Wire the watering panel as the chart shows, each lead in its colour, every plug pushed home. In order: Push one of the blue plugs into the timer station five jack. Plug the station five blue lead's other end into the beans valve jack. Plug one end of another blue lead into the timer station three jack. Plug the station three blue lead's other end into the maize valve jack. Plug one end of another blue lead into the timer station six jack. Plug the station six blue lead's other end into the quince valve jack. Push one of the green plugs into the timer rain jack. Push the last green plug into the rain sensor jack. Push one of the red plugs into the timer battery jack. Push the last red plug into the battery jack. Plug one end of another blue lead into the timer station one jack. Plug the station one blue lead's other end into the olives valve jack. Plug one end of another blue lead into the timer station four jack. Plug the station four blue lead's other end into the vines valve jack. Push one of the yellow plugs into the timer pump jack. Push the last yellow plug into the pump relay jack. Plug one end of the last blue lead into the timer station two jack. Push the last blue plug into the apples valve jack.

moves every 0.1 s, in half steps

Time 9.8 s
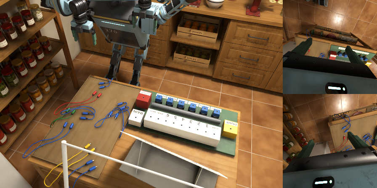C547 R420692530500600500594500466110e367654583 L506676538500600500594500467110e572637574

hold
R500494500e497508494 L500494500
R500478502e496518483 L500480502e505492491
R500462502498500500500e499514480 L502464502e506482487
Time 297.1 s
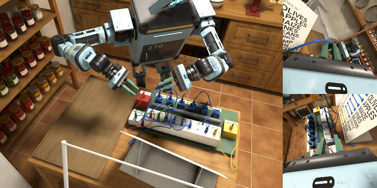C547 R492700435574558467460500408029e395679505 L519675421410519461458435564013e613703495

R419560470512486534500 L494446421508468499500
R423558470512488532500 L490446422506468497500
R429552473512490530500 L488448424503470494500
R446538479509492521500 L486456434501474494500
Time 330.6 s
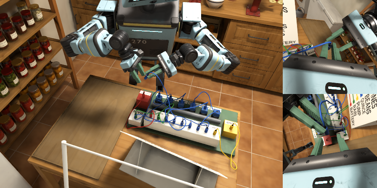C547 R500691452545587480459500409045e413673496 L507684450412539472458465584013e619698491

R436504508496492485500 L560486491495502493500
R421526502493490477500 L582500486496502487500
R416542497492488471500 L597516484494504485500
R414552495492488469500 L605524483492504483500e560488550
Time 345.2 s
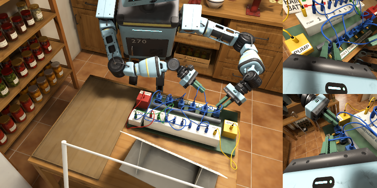C547 R585724461574545450444500417003e469710497 L601732439430563467457500591013e652694533

L500514500500500498500
hold
hold
L500516498
R500500498 L500518500
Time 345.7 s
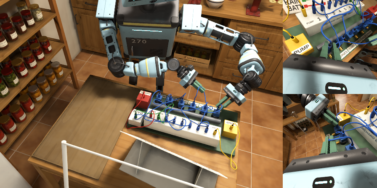C547 R585724461574545450444500417003e469710497 L601732439429563467457500591013e652694533

L500522500
L500524500
L500522500
hold
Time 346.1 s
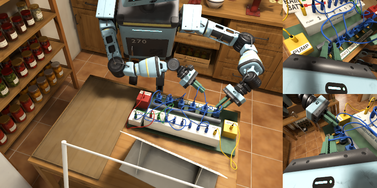C547 R585723461574545450444500417003e468710497 L601733439429562466457500591013e652694533

L500518500
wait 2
R505502493 L500510500
R508502487 L500506500502500496510
R512502481 L500504500
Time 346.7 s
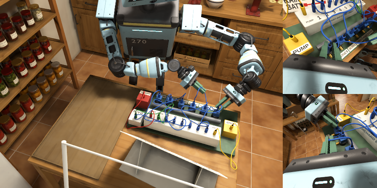C547 R586724459574545450445500417003e469710497 L601734439430563467457500591022e652694533

R512502481 L502500502
R508500487 L507488505500500500500
R503500494500500500521 L517476508
L530456516
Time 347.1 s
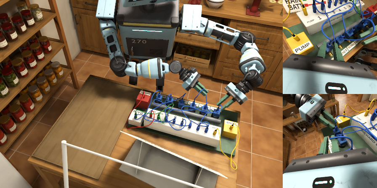C547 R588724457574545450445500417019e471709497 L603730440430563467457500590022e653693534

R498500502 L538436521
R491496507 L531416522
R482490512 L520408521500500500522
R467480520e467498490 L509410521499498504500
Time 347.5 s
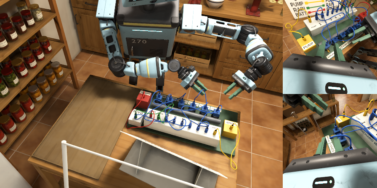C547 R586723458574545450445500417024e469709496 L609715444430563467457500590028e656684539

R454470528e453494486 L505422521497494508500
R443458533500502500500e449490487 L499446522492490513500
R439448533 L497472526488484519500
R435438532502502502500 L498498530487482521500e504430567
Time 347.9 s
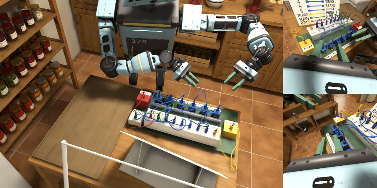C547 R573713466574545450444500417024e459707494 L609702450428553456448501586044e658672549

R431434532504504502521 L504518535490484519500
R428434529502504502500 L511544544494490513500
R424440527e443466491 L516564550497494506500
R416456526502502502500 L514566548
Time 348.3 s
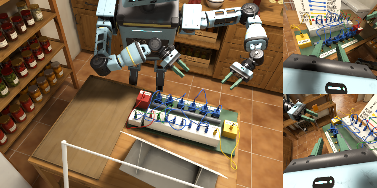C547 R557699472572546448442500419045e447701491 L611713460427545449442500582044e657664560

R406472524502504502500 L511556540
R400482522 L505536525
R399488519500502500500e407496520 L503516510
R401490518500502500500e408494525
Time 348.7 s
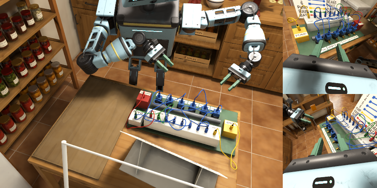C547 R535695476571547447440500420045e429700493 L613719465427545449442500582044e657663563

R411492517500504500500e418494528
R438494512
R465496508 L500500502
R486500502
